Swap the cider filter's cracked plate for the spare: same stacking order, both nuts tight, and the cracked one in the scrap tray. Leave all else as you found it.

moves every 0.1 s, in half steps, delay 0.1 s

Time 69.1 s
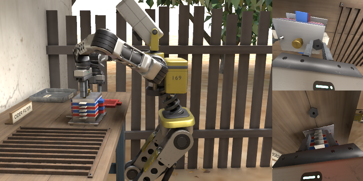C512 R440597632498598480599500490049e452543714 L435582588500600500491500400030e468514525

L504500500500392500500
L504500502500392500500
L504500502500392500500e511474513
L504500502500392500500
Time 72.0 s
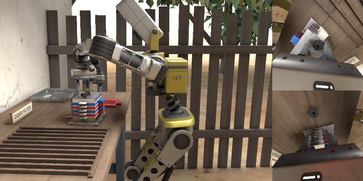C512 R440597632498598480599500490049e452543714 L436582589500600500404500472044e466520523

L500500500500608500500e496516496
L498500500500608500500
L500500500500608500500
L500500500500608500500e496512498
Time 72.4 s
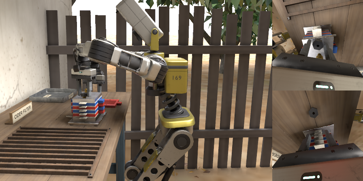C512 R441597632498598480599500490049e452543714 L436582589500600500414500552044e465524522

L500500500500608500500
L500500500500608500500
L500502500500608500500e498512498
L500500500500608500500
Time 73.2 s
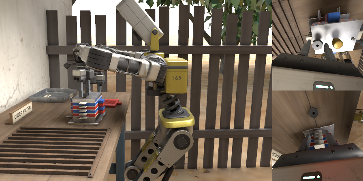C512 R440597632498598480599500490049e452543714 L436582589500600500546500589044e463530522

hold
L500500500500500500460
L500500500500500500460
L500500500500500500467
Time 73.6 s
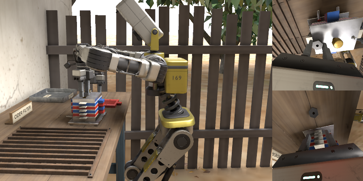C512 R440597632498598480599500490049e452543714 L436582588500600500547500588031e463530522

hold
L500500502500476500500e502492500
L500500502500432500500
L500500502500402500500e502488502
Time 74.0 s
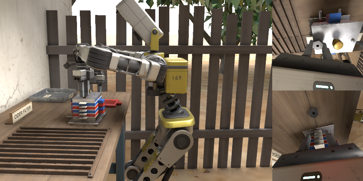C512 R440597632498598480599500490049e452543714 L436582588500600500534500594030e463529522

L500500502500392500500
L500500500502390500500e506482502
L500500500500392500500
L500500500500392500500
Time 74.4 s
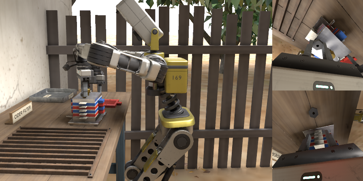C512 R440597632498598480599500490049e452543714 L436582589500600500455500589030e464526522

L500500500500390500500e506482502
L500500500500390500500
L502500500500392500500
L502500500500392502500e506484502
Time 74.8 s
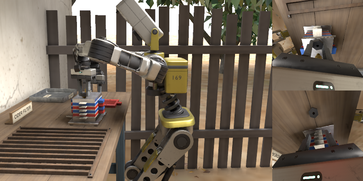C512 R441597632498598480599500490049e452543714 L436582589500600500404500527030e465523523

L502500500500392502500
L502500500500392500500e508480504
L502500500500392500500
L502500500500392500500
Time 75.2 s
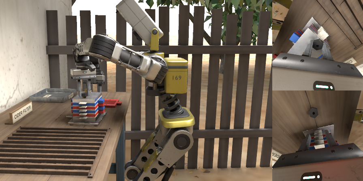C512 R440597632498598480599500490049e452543714 L436582589500600500415500448030e466519524

L504500500500392500500e508478506
L504500500500390500500
L504500500500390500500
L504500500500392500500e508476510
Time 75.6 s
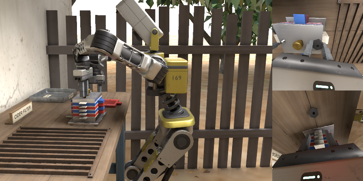C512 R440597632498598480599500490049e452543714 L435581589500600500481500402030e468515525

L504500500498392500500
L504500502498392500500
L504500502500392500500e509474514
L504500502500392500500
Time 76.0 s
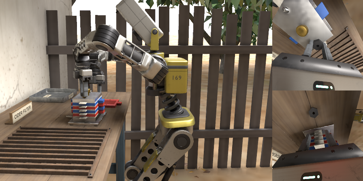C512 R440597632498598480599500490049e452543714 L436581588500600500559500419030e469511526

L504500502500392500500
L504500502500392500500e511472519
L502500502500392500500
L502500502500416500514
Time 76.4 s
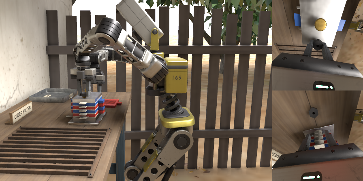C512 R440597632498598480599500490049e452543714 L436581588499600500599501488030e472505529

L502500502500460500500
hold
hold
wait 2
L500500500500546500500e496508496
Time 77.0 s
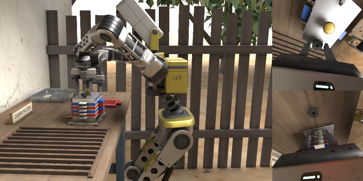C512 R441597632498598480599500490049e452543714 L436581588499600500599501516044e473502531

L500500500500590500500
L500500500500606500500
L500500500500606498500e489526487
L500500500498608500500
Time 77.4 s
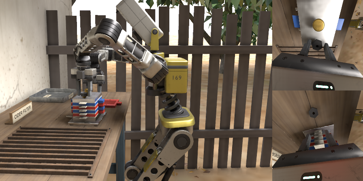C512 R440597632498598480599500490049e452543714 L436581589499600500593501463044e471506529

L500500500500608500500
L500500500500606500500e491522488
L500500500500606500500
L500500500500608500500
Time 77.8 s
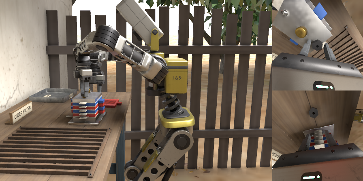C512 R440597632498598480599500490049e452543714 L436581589500600500537500407044e469511526

L500502500500608500500e494518492
L500500500500608500500
L500498500500608500500
L500500500498606500500e492518496
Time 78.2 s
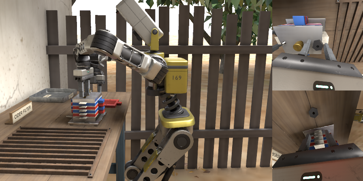C512 R440597632498598480599500490049e452543714 L436581589500600500457500410044e467516524

L500502500498606500500
L500500500500608500500e496514496
L500500500500608500500
L500500500500606500500
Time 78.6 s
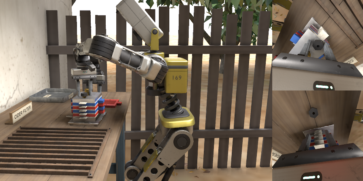C512 R440597632498598480599500490049e452543714 L436581589500600500405500469044e466520523

L500500500500606500500e494516498
L500500500500608500500
L500500500500608500500e496514498
L500500500500608500500
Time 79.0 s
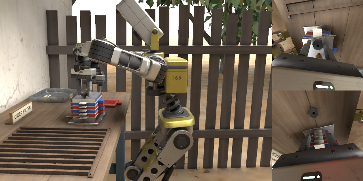C512 R440597632498598480599500490049e452542714 L436581589500600500412500548044e465524522

L500500500500608500500e496512498
L500500500500606500500
L500500500500606500500
L500502500500608500500e496514500
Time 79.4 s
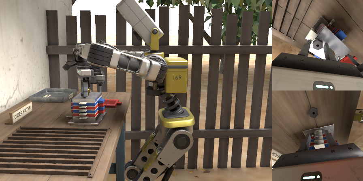C512 R440597632498598480599500490049e452542714 L436581589500600500475500597044e464527522

L500500500500600500500
L500500500500562500500
L500500500500522500500
hold
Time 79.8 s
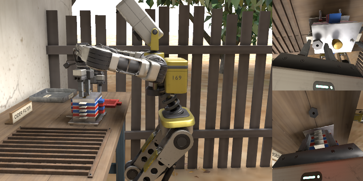C512 R441597632498598480599500490049e452543714 L436581589500600500541500591044e463530522

hold
L500500500500500500460
L500500500500500500460
L500500502500500500469
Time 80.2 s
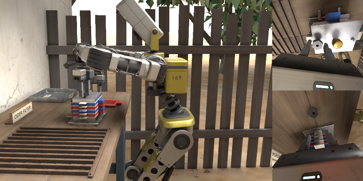C512 R440597632498598480599500490049e452543714 L436581588500600500542500591031e463530522

hold
L500500502500492500500
L500500502500454500500e504490498
L500500502500412500500
